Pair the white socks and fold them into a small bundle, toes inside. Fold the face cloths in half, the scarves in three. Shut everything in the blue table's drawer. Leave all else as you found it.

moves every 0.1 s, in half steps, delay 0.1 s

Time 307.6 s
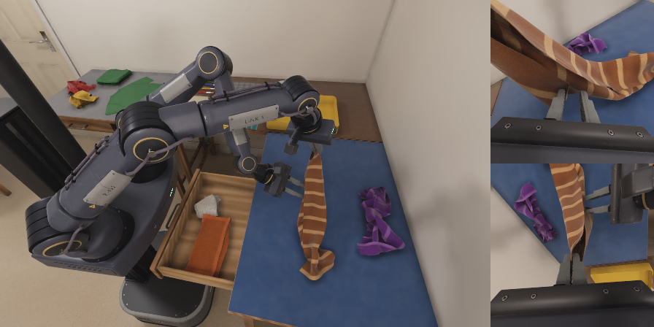C546 R548617374539590522419522554002e451564335 L543664372584554490459548422019e473573424

L506500499
hold
hold
hold
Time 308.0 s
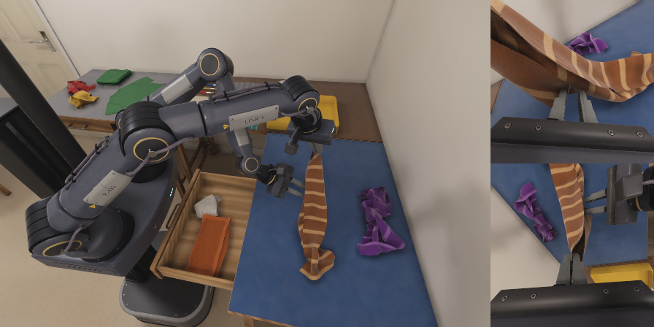C546 R548617374539590522419522554002e451564335 L545664372584554490459548422019e473573424

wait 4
L498500500500500500490
L500500500500500500490
L500500500500500500490
L500500498
Le505506503
L498498498
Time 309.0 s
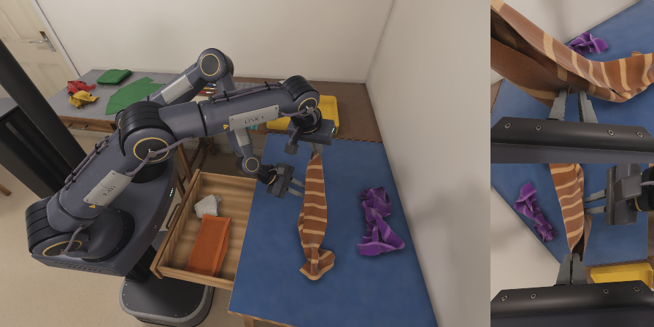C546 R548617374539590522419522554002e451564335 L545664372583554490459548422019e474574425

hold
L498498498500500500493
L498498498500500500495
hold
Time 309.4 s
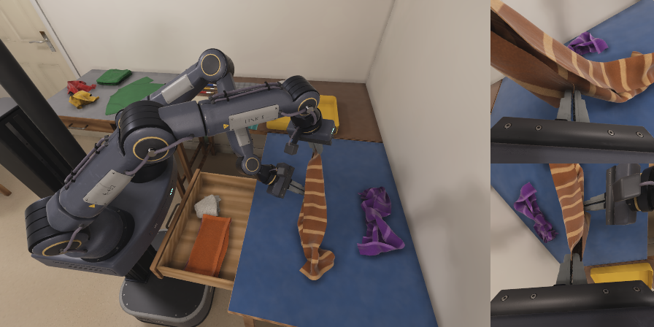C546 R548617374539590522419522554002e451564335 L545664372583554490459548422001e474574425

hold
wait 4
R493496493500500498500 L496494503502504500500
R490492487499498496500 L495488507504508499500
R485486480499496496500 L494480511506510497500
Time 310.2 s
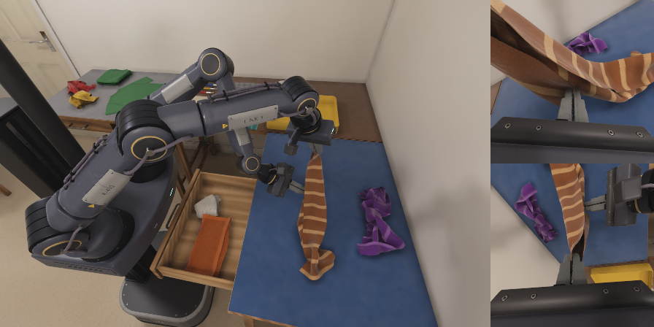C546 R548616373540589522419523554002e450562334 L545663372583554488457549424001e473573426

R480486475497496494500 L492474513508514497500
R477482467497496492500 L488468516510520499500
R472478462497494490500 L486462518510522499500
R470474460497494490500 L484456516512524496500
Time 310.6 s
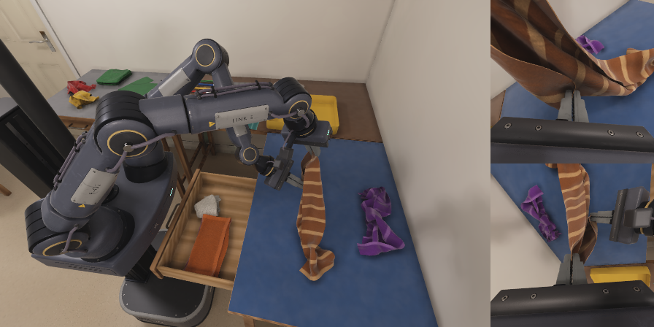C546 R543613367544587521418528550002e443553329 L543657376582554481449554434001e468566431

R470476462497494490500 L484454514512524496500
R470474462497492490500 L482450513510522497500
R468474462497492490500 L479448509510522499500
R469474464497494490500 L481446507510520499500e457464522
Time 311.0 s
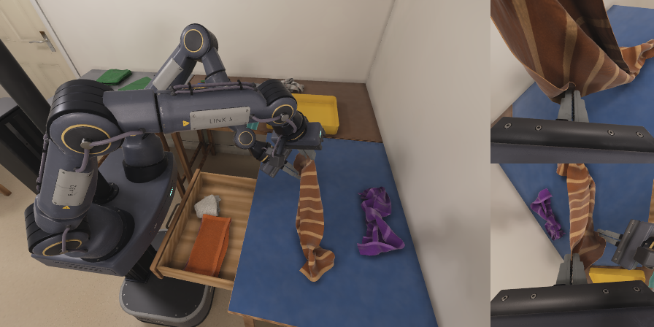C546 R538608359548585522418535545002e435546322 L540648379579554472440560447001e460558436

R469474466497494490500 L481444509510520499500
R469474468497494492500 L479444507508520497500
R469476470497494492500 L478444503508518497500
R470476472497494490500 L480446501508518499500
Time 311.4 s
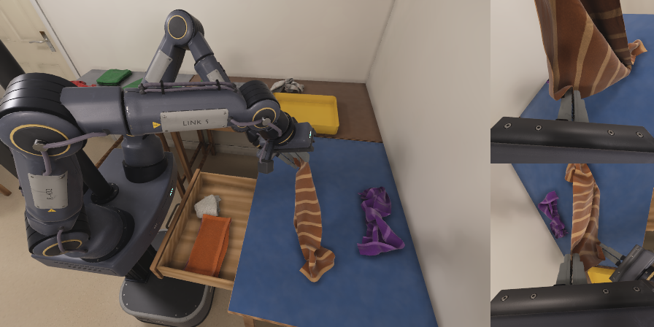C546 R532603352553582522419541541002e426540316 L536636380576555464435564460001e450550441

R470476472497494490500 L480444499508518499500
R470476472497494492500 L480444501508516497500
R470478474497494492500 L478444499508516497500
R472478476497494492500 L479444497508516499500
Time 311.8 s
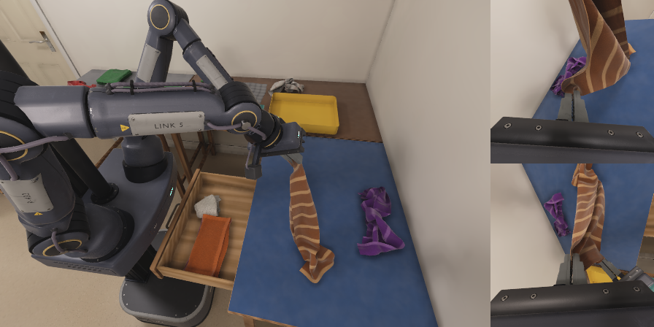C546 R526598347557579523420547536002e418537311 L532625380572556459431567472001e440543441

R473478478497494492500 L479444497508516499500
R473478478497494492500 L477446497508516497500
R473478480497494490500 L478446499508514497500
R473476480497496490500 L479446497508514499500
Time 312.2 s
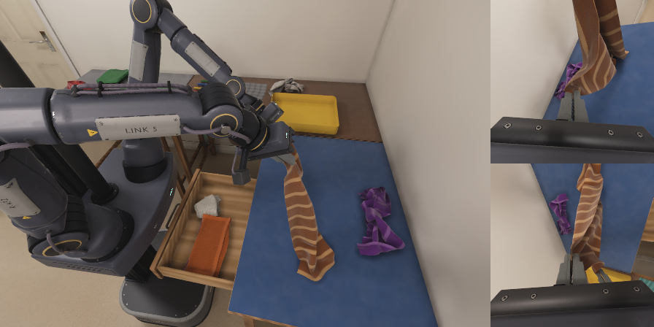C546 R520594342561576524421553531002e411535306 L527614380568557454430569484001e430538440

R471476480497496492500 L479444495508516499500
R473476480499494492500 L477446497506514499500
R473474482499494492500 L477446497506512497500
R473470484497494492500 L477444493504512497500
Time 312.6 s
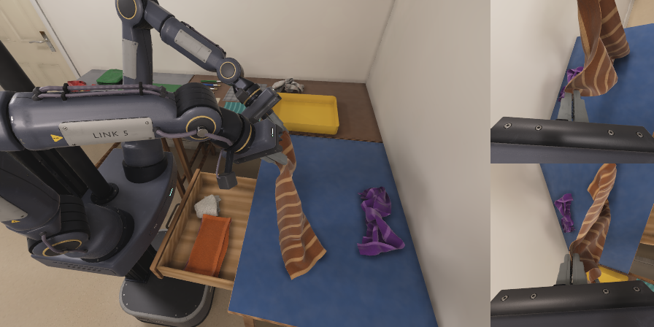C546 R515589338564573525424558528002e403533301 L523602379563559450430571494001e422536440

R474470486497496494500 L479444493504510499500
R476470487497496494500 L479446493504510499500
R476470485497496494500 L478446491506510499500
R474470486497494492500 L476448489506510499500
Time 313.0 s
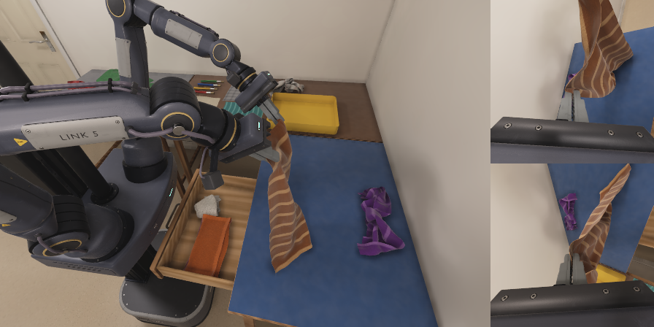C546 R510583335566570525425562524002e396533297 L519591378560560448430571502001e416535442

R471468484499494492500 L474446488504510499500
R467470483499496492500 L470450486504510497500
R465474479497496492500 L468452486504510497500
R460476477497494492500 L463456485504510499500
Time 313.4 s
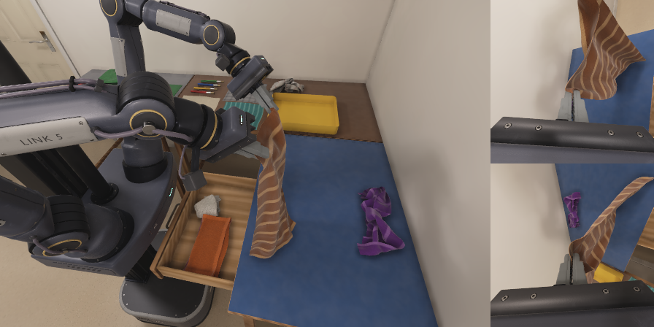C546 R504577331570567527428567520002e388534293 L513581375557562445431572509001e411535443

R456480474497494492500 L459458484504508499500
R458484476497494492500 L461468483504506499500
R465488481497496494500 L468476486502504500500
R474492486497496496500 L474484490500504500500
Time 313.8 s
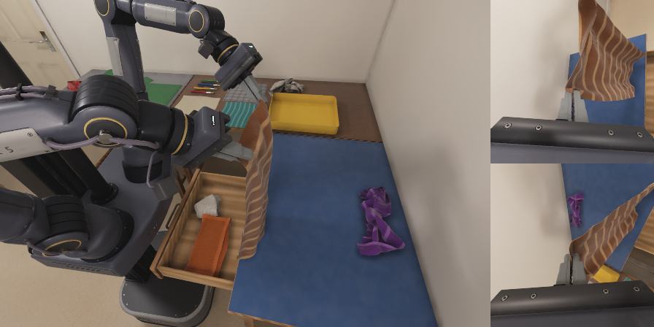C546 R496574326572564528431571516002e379536288 L506574372554563444432572514001e407535445

R480494491499498496500 L481490493
R487496496 L487494496
hold
R498498500
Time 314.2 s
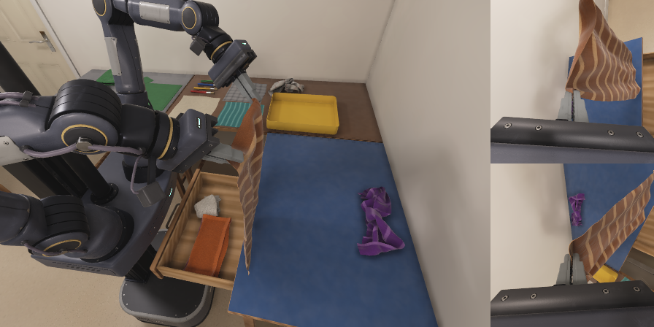C546 R494573325573563529432572515002e376536287 L504573371554563444432572515001e406535445

hold
hold
hold
L498498500502500500500
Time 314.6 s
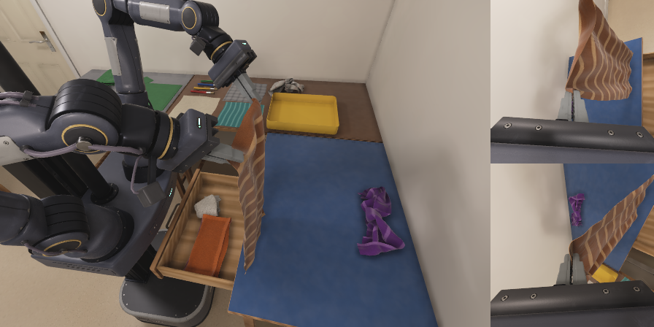C546 R494573325573563529432572515002e376536287 L504573371554563444432572515001e406535445

hold
hold
hold
hold
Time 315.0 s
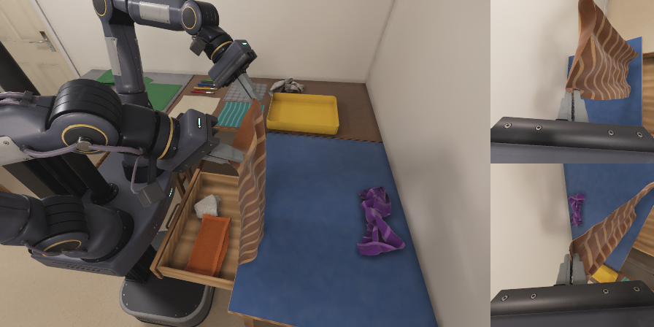C546 R494573325573563529432572515002e376536287 L504573371554563444432571515001e406535445

hold
hold
hold
hold
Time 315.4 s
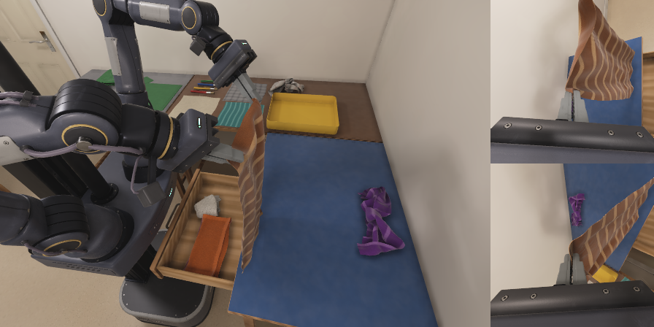C546 R494573325573563529432572515002e376536287 L504573371554563444432571515001e406535445

hold
hold
hold
hold
